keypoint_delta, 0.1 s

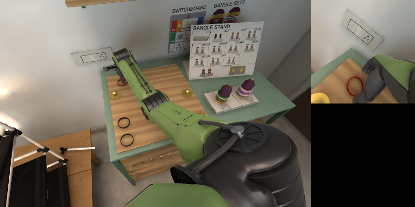R -201 570 622, 0 100 1, -40 -1 92, 74, tips 15 2 125, 21 91 126, 4 91 125, -13 92 122. Base. Head -37 53. Camera 626, 0 80 60, 100 0 0

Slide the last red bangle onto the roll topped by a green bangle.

R500509500498500505502500495t500503499i500497500m500497500r500497500 B500500500
